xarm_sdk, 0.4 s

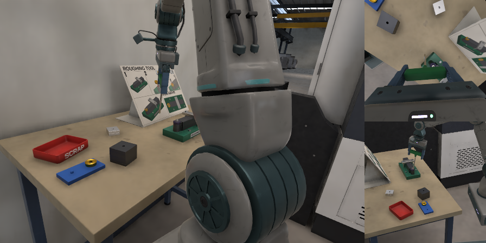R 530 -197 229, 18 -7 -98, 88 -43 19, 83. Base. Camera -47 198 338, 71 -62 -32, -63 -77 8
arm.set_servo_cartesian([530.0, -197.2, 228.5, 169.2, -0.9, 64.2])
arm.set_gripper_position(645)
base.move(0.0, 0.0, 0.0)

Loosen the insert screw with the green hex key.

arm.set_servo_cartesian([543.6, -267.5, 224.4, 175.1, -3.2, 29.3])
arm.set_gripper_position(568)
